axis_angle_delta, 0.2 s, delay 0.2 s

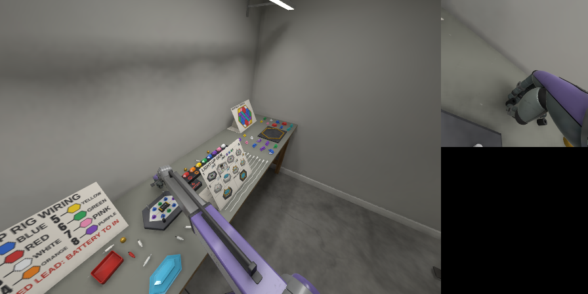R 803 419 889, 0 1 -100, 79 61 0, 8, tips 15 36 121, 24 60 122, 7 59 122, -8 29 72, -16 30 63. Base. Camera 43 154 1703, 80 -17 -57, -21 -98 0

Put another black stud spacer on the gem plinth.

position: -4.4 -4.0 5.0; rotation: -0.10 0.12 -0.99 0.5; gripper: 0.0; thumb: 0.0 0.6 -0.2; index: 0.0 -0.2 -0.1; middle: 0.0 -0.4 -0.2; ring: 0.0 -0.2 -0.6; little: 0.0 0.0 -0.4
base: 0.0 0.0 0.0
